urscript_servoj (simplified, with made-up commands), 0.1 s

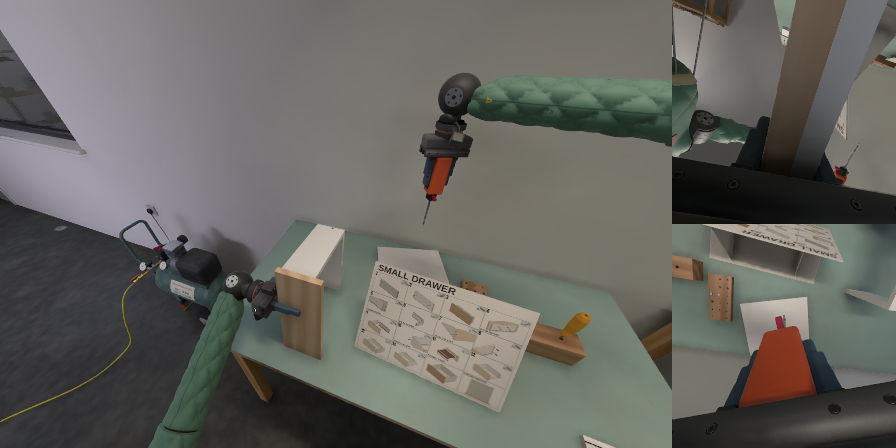R joints 113 53 -106 107 -74 89 -129, 734 -282 487, -6 2 -100, -2 100 2, 42. L joints 2 16 -6 112 110 -98 -62, 526 99 204, -35 -94 0, 93 -35 -12, 33. Torso joints 830. Base. Camera 148 -4 801, 78 0 -62, 0 -100 0
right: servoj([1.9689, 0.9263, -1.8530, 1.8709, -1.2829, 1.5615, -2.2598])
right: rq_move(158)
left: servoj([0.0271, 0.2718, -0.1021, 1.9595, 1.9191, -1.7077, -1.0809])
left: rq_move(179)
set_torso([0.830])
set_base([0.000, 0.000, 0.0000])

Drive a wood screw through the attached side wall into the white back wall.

right: servoj([1.9508, 0.8346, -1.8287, 1.8341, -1.2562, 1.5537, -2.2848])
right: rq_move(181)
left: servoj([0.0272, 0.2732, -0.1035, 1.9596, 1.9154, -1.7085, -1.0822])
left: rq_move(255)
set_torso([0.831])
set_base([0.000, 0.000, -0.0001])
